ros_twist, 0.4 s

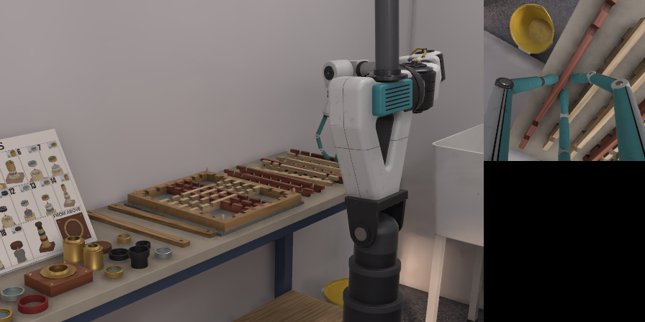R 545 -618 26, 0 0 -100, -2 100 0, 23, tips 0 -18 199, 15 9 200, -15 9 199. Base. Camera -865 1458 689, 64 -72 -26, -75 -66 0

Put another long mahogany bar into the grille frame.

twist: {linear: {x: 0.000, y: 0.000, z: 0.000}, angular: {x: 0.00, y: 0.00, z: 0.00}}
gripper: {position: 0.014}
thumb: {thumb_x: 0.000, thumb_y: 0.012, thumb_z: 0.000}
index: {index_x: -0.008, index_y: -0.005, index_z: 0.000}
middle: {middle_x: 0.010, middle_y: -0.005, middle_z: -0.001}
cmd_vel: {linear: {x: 0.000, y: 0.000}, angular: {z: 0.000}}
